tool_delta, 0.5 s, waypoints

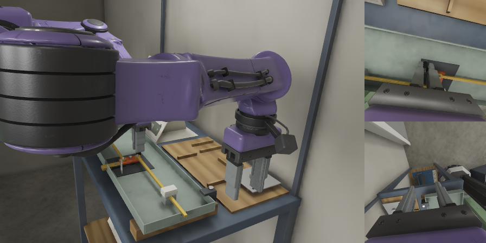R 135 309 470, 0 100 0, -87 0 -49, 51. L -119 415 834, 0 100 1, 49 0 -87, 14. Base. Camera 483, 2 36 93, 100 -5 0

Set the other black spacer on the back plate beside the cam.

R500500500 L500499492500500500512
